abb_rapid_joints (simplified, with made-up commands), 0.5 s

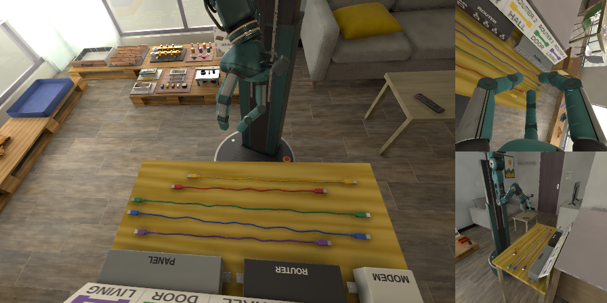R joints -18 -5 141 26 -102 77, 425 127 363, 71 0 -71, 35 -87 35, 31, tips 0 -24 153, 20 12 153, -21 12 153. Torso joints 820. Base. Camera 675 289 684, -46 -34 -82, -46 88 -10
MoveAbsJ [-17.6,-5.4,140.7,26.4,-102.5,77.3], v10, fine, tool0;
g_MoveTo 31.0;
Set_thumb [0.0,-23.9,152.6];
Set_index [20.5,11.8,152.7];
Set_middle [-20.6,11.9,152.6];
Set_torso [820.2];
Set_base [0.0,0.0,0.0];

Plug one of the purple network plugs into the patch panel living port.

MoveAbsJ [-18.4,-6.0,141.5,25.8,-102.2,77.9], v200, fine, tool0;
g_MoveTo 31.3;
Set_thumb [0.0,-23.8,152.6];
Set_index [21.0,12.3,153.0];
Set_middle [-20.8,12.2,152.8];
Set_base [61.8,-3.9,-7.3];
